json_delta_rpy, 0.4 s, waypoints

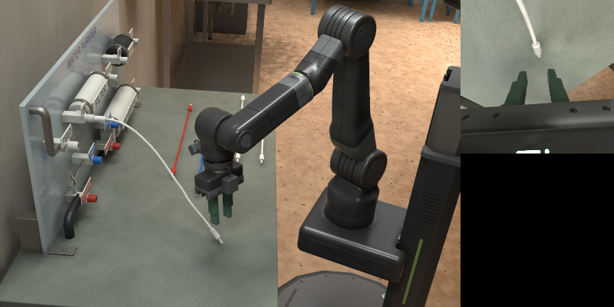R 275 422 87, -11 4 -99, -32 -95 0, 30. Base. Camera -177 1373 890, 36 -78 -52, -90 -44 5

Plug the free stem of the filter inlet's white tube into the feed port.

{"arm": {"position": {"x": 12.8, "y": -6.1, "z": -47.2}, "rotation": {"roll": -1.1, "pitch": -2.3, "yaw": 6.8}}, "base": {"forward": 0.1, "left": 0.1, "turn_left": 0.0}}
